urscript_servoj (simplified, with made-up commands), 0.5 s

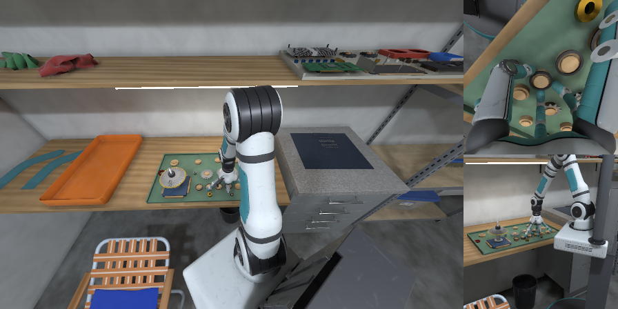R joints 22 19 132 0 29 15, 416 -142 32, -1 0 -100, 80 -60 0, 42, tips 0 -28 147, 113 -36 129, 17 23 147, -17 23 147, -113 -37 129. Torso joints 632. Base. Camera 7 138 781, 57 -42 -71, -59 -81 0
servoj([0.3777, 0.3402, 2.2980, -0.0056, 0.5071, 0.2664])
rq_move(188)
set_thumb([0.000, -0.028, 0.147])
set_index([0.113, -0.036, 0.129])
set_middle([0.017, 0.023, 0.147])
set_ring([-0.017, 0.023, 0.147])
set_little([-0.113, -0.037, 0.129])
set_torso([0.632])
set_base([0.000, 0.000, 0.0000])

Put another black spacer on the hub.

servoj([0.3786, 0.3288, 2.2989, -0.0055, 0.5174, 0.2654])
rq_move(216)
set_thumb([0.000, -0.023, 0.145])
set_index([0.105, -0.034, 0.136])
set_middle([0.013, 0.018, 0.145])
set_ring([-0.014, 0.019, 0.145])
set_little([-0.106, -0.034, 0.135])
set_base([0.000, 0.000, -0.0004])
